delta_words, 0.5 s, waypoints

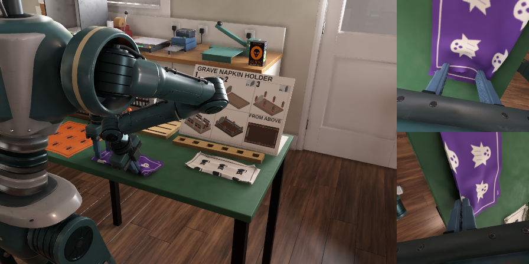R -194 609 1011, 21 88 43, 37 -47 80, 2. L -333 620 1144, 1 100 0, -42 1 -91, 50. Base. Camera 634, 1 42 91, 100 -2 0

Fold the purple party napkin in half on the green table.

R right 0 close 2 L left 8 away 4 tipleft 1 B500500500
